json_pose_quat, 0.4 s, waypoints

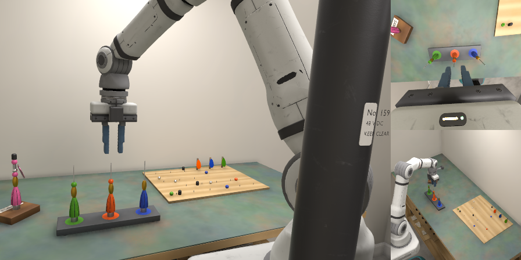R 488 285 206, 0 0 -100, 9 -100 0, 24. Base. Camera -245 342 376, 92 -36 -15, -35 -93 6
{"arm": {"position": [0.488, 0.285, 0.206], "rotation": [0.000, -0.999, -0.043, -0.002], "gripper": 0.024}, "base": [0.000, 0.000, 0.000]}

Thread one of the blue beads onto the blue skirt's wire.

{"arm": {"position": [0.542, 0.217, 0.215], "rotation": [0.000, -0.999, -0.043, 0.000]}}
